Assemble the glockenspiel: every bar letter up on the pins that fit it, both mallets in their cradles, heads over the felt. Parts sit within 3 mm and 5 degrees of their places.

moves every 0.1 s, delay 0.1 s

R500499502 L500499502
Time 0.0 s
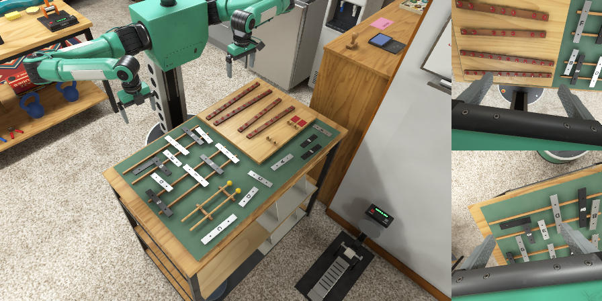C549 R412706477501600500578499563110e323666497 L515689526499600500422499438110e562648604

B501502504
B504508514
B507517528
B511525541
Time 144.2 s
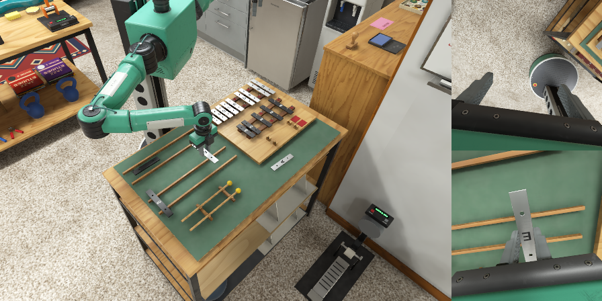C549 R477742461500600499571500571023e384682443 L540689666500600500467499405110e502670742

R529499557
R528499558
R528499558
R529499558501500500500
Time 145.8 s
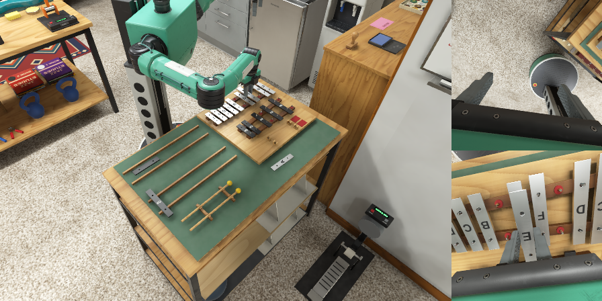C549 R527743557499600500572501570023e483676473 L540689666500600499467499405110e502670742

R516507534
R509504519
R503501507
R500499500
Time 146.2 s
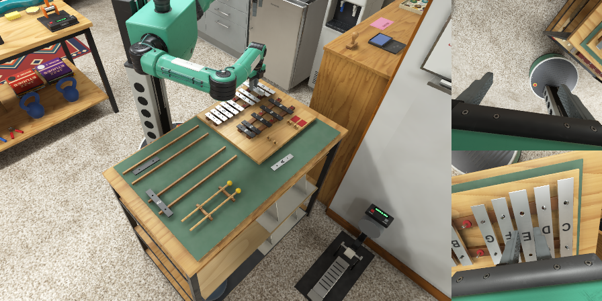C549 R533746570499600500572500570023e494678487 L540689666499600499467499405110e502670742

hold
hold
hold
hold
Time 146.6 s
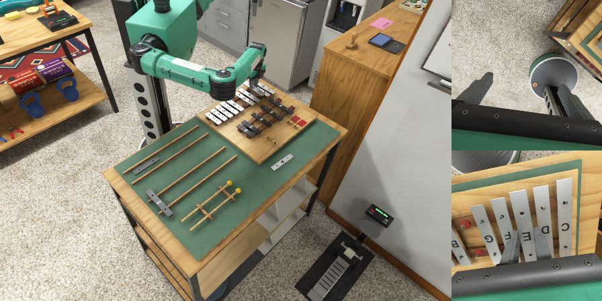C549 R533746570500600500572500570023e494678488 L540689666500600499467499405110e502670742

R499499498
R499499497
hold
hold
hold
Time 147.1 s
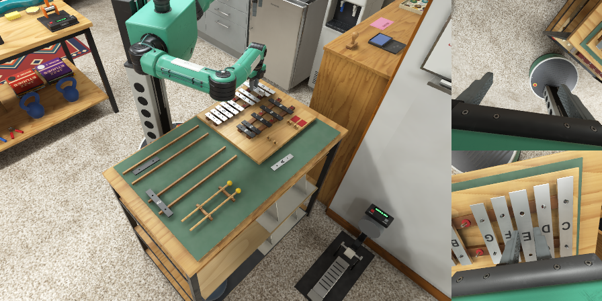C549 R533746569500600500572500570023e494678487 L540689666500600499467499405110e502670742

R499501499
R500503498
R500505498
R499506498499501500500
R499508499
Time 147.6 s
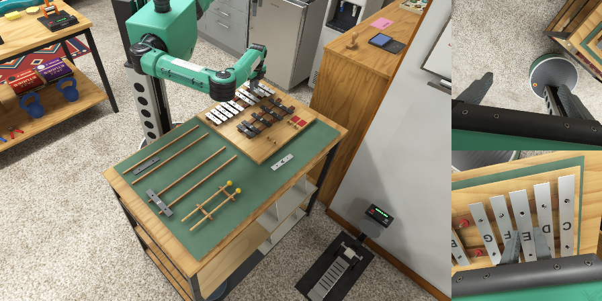C549 R534747569500600500572500570023e494679487 L540689666500600499467499405110e502670742

R499509499
R499507499
R498504499
hold
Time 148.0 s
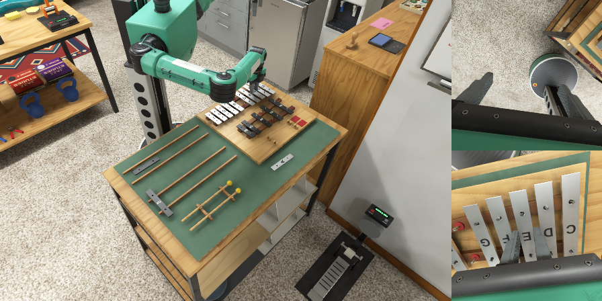C549 R534751569500600499572501569023e494681488 L540689666500600499467499405110e502670742

R499500500
hold
hold
R499500499501500500510
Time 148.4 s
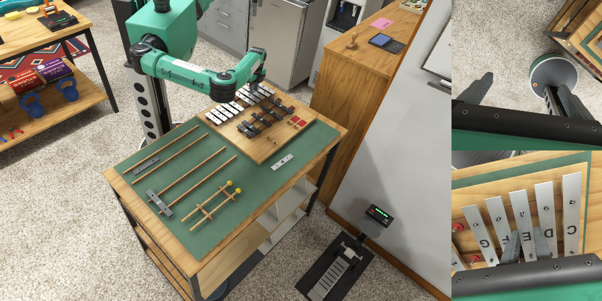C549 R534751569500600499572501569023e494681488 L540689666500600499467499405110e502670742

R499500499501500500503
hold
hold
hold
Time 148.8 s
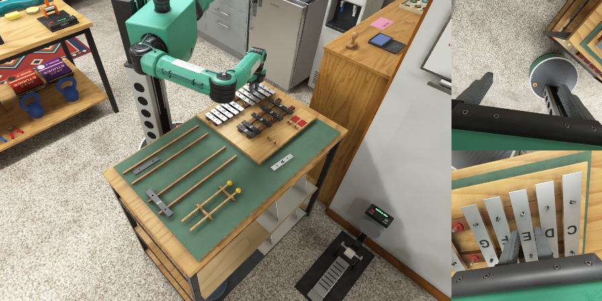C549 R534751569500600499572501569026e494681488 L540689666499600499467499405110e502670742

hold
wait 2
R499492500
R498484499
R495476494500502499500
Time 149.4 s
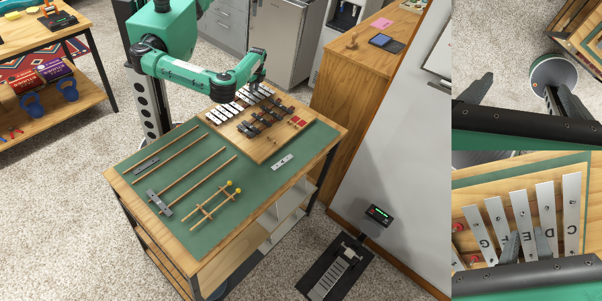C549 R534750569500600500572500569026e494681487 L540689666499600499467499405110e502670742

R490474486500505500500
R480480469500512500500
R471489452500519500500e466489457
R465496443500523500500
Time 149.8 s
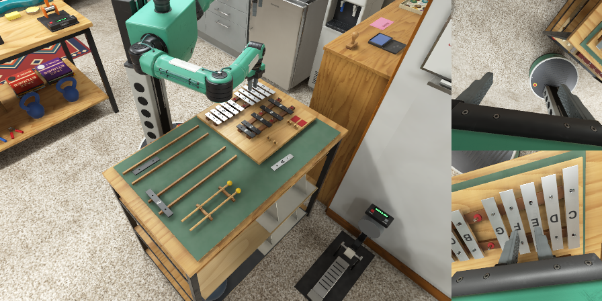C549 R530741563500600500578500563026e489676481 L540689667499600499467499405110e502670742

R463498441500524500508
R463500442500526501500
R464500442500528501500
R464500441499530501500e438500461
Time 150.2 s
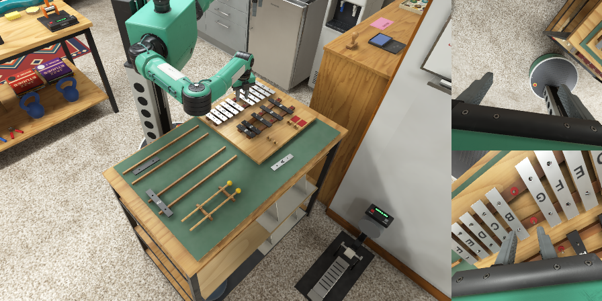C549 R515740539501600500595499532034e469674460 L540689666500600499467499405110e502670742

R463500441499532501500e435499467
R464499442499534500500
R463499442500535500500
R464499441500537501500
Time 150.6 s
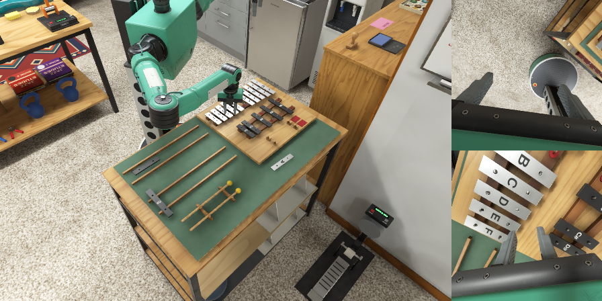C549 R500740515501600500599499486034e441675445 L540689666499600499467499405110e502671742

R464500442500538501500
R464499442499540501500e429507495
R463499442499540500500e429507501
R463499442499540500500e433507507
